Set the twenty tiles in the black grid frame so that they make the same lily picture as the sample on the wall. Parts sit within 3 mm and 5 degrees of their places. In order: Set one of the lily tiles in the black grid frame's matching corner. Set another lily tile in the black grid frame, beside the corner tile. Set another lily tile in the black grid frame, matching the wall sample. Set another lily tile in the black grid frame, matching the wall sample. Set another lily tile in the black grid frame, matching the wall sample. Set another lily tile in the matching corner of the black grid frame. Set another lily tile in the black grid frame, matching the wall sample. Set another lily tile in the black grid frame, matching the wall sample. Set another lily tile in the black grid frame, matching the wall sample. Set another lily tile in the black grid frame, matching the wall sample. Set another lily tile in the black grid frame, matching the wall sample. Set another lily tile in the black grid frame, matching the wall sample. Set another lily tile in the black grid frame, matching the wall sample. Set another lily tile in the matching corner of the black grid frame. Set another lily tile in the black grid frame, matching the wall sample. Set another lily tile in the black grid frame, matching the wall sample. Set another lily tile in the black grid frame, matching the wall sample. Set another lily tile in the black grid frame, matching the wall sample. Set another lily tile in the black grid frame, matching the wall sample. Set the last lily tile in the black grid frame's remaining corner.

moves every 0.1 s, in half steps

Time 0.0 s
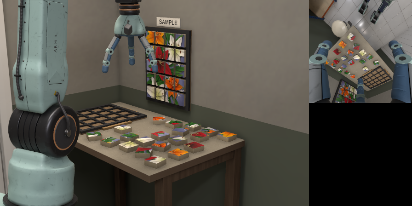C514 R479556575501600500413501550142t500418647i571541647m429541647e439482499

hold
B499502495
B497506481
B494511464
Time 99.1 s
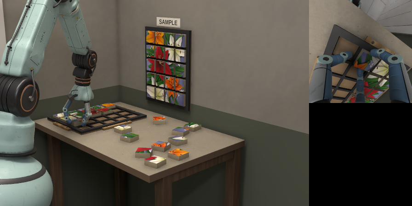C514 R422627671488599500433492574053t500467646i532517647m470516646e416497617

Rt500490501i504504500m494505501
Rt500492501i504504500m493505501
Ri503504500m494504500
Ri501502500m497502500
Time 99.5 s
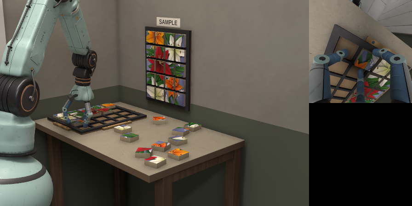C514 R422627671488599500434492574067t500459647i536521647m463521647e416497617

Rm499500500
hold
Rm501500500
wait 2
R500494500
R501484498t500497500i502501500m498501500
R511464490
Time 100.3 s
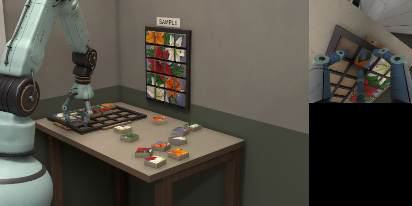C514 R422625670488599500434492574069t500457647i537522647m463522647e415497616

R527450475500504500500t500498500
R555456451499510497500i501500500
R579472428497518497500
R591482416497522497500
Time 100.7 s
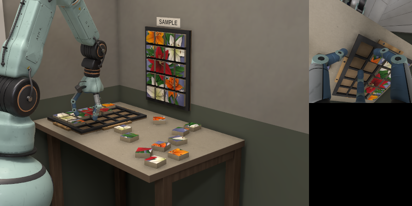C514 R436616658489599501441493581072t500456647i538522647m462522647e415491605

R596488414497524497500
R594492415495526496500
R596494414495528496500
R594498415495526496500
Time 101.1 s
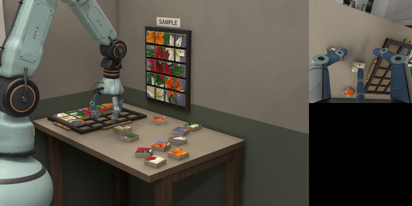C514 R457614640491600502458495591072t500456647i538522647m462522647e418489597

R594498415495526496500
R597500412496526494500
R596502414496526494500
R596504414496524494500
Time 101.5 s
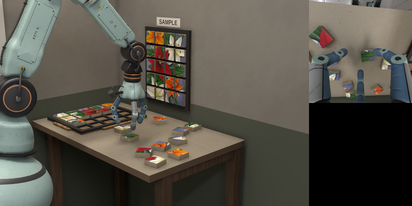C514 R477614622494600501476497597072t500456647i538522647m462522647e424491594

R598504415496524494500
R597506412496522494500
R596508414498520495500
R597512412498518495500
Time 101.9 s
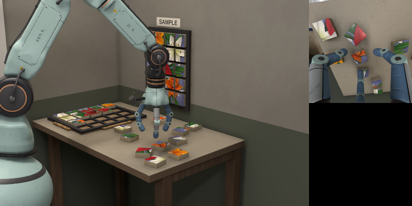C514 R499615603497600501492499600072t500456647i538522647m462522647e435495590

R592516419498514495500
R581520429497512497500
R563522443497508497500
R538520465
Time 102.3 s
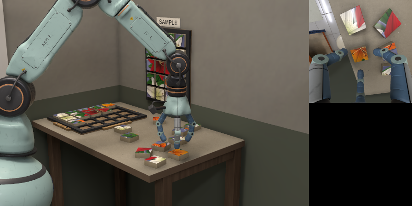C514 R514620589499600500499500600072t500456647i538522647m462522647e447501586

R515514487499502497500
hold
hold
R500502500
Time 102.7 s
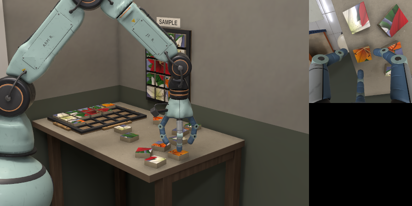C514 R515621588500600500500500600072t500456647i538522647m462522647e448503585

hold
hold
hold
R500516500
R500534500
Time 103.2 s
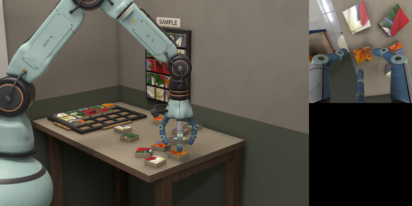C514 R515622588500600500500500600072t500456647i538522647m462522647e449503586

R502538501
R502530501t500505500i496498500m504497500
R500520500
R500512500t500505500i496497500m504497500
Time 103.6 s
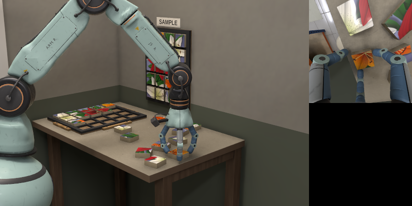C514 R516629588500600500500500600068t500458647i537521647m463521647e453506586

Rt500505500i496497500m505497500
Rt500505500i496497500m505498500
Rt500505500i495498500m505498500
Rt500501500i499500500m501500500
Rt500504499i495497499m505497499
Rt500506498i492495497m508495497
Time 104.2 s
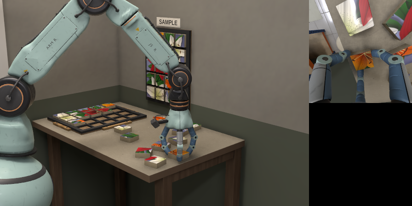C514 R516630588500600500500500600058t500464647i533519647m468519647e453506586

hold
R500494500t500506499i492495498m508495498
R499482502
R492462512499502502500
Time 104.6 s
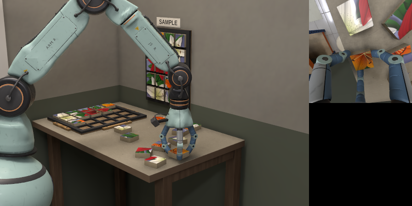C514 R516628588500600500500500600056t500464647i532518646m469518647e452506586

R485446528499508502500t500507498
R471452564499518502500
R458468597500528504500
R450480614499532506500
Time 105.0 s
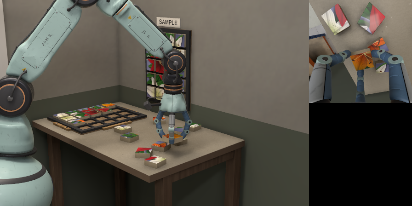C514 R509618601498600500513501599056t500465647i532518646m469518647e444500590

R447486616499534506500
R447488616501534507500
R447490616501536507500
R447494616499536506500
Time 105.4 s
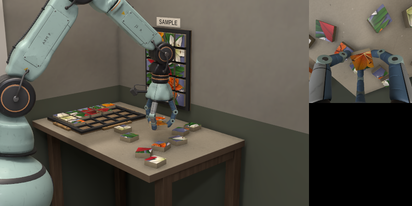C514 R498615627494600500538503592056t500465647i532518646m469518647e439499599

R449496617499536506500
R449496617499536508500
R450496615499536508500
R448498615499538506500
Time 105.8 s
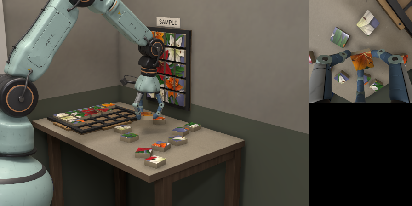C514 R486614652490599499562507578056t500465647i532518646m469518647e436502608

R447500616498540505500
R448500619497540507500
R448500619497542507500
R450502615495542506500
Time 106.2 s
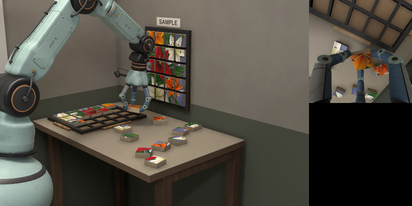C514 R474614678486599500582512555056t500465647i532518646m469518647e435508620

R448504615495542506500
R448506615495544506500
R450508615495546506500
R450510614495544506500
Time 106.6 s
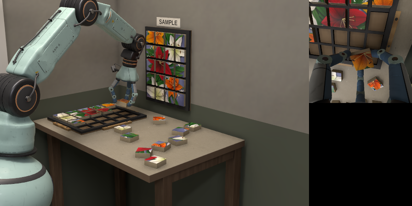C514 R462615703482598500595518524056t500465647i532518646m469518647e434519634

R452512606493542506500
R459516589494536504500
R471518568497526503500
R484516539499516502500
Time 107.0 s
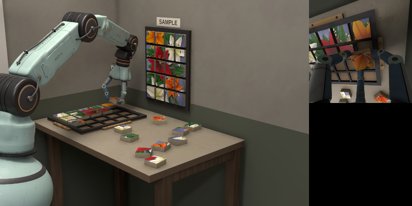C514 R453618722479598500598521498056t500465647i532518646m469518647e431534646

R494512519501508503500
R498506505
hold
hold
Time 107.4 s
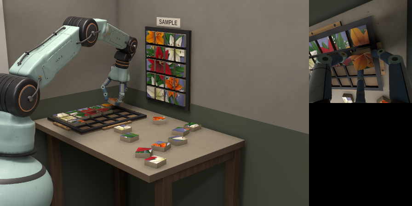C514 R452620725478598501597522494056t500465647i532518646m469518647e431537647

hold
Rm507494498
hold
hold
R500512500499502497500
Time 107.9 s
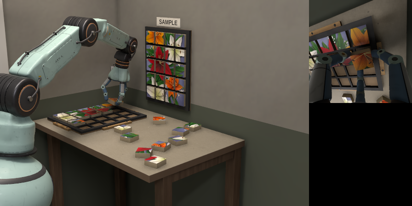C514 R452620725478598501597522494056t500465647i531518646m469518647e431537647

R499524497499502493500
R498526499
R500520500
R500514500
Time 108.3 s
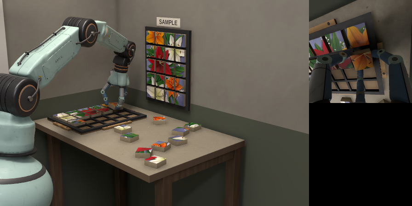C514 R452625725481598501598519494056t500465647i531518646m469518647e431537648

R502508501
R504506500
R509506500
R505506498503502493500
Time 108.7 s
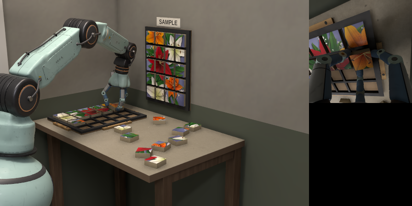C514 R453626725481598501598519494056t500463647i531517646m469516647e431538648

R500506496507502485500t500506499i495497499m506497499
R499504497505500489500t500503500i499500500m502500500
R501502498t500501500i501502500m499501500
Rt500498500i503503500m496502500
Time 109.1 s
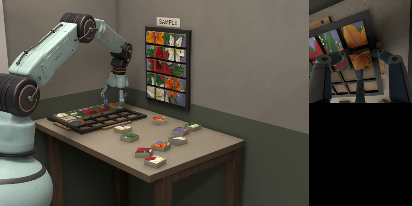C514 R453627724487599504599513494057t500462647i532517647m469517647e430534646

Rt500496499i505503500m495504500
Rt500496499i505504500m494505500
Ri505504500m496503500
Rt500499500i505504500m499501500
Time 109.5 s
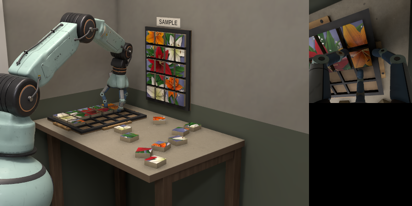C514 R453627724487599504599513494068t500457646i536520646m463521646e430533646

hold
hold
R500494500i502502501
R503484499t500499500i503502501m499501500
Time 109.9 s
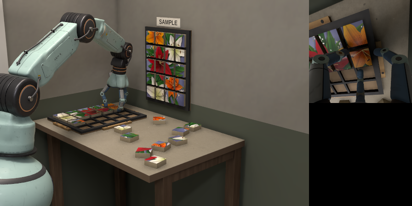C514 R453626724487599504599513494070t500457646i539523647m464521646e430533646

R511462490501498498500i500500501
R527444475499498497500i499499500
R557448447498496495500i498498500
R584466422497496492500
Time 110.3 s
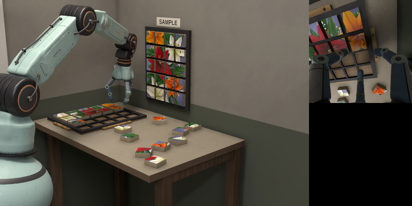C514 R460617718490599504599510496071t500457646i539522647m463521646e431526641

R597484408497496492500
R600494407497496492500
R599504409495498491500
R594512413495498491500
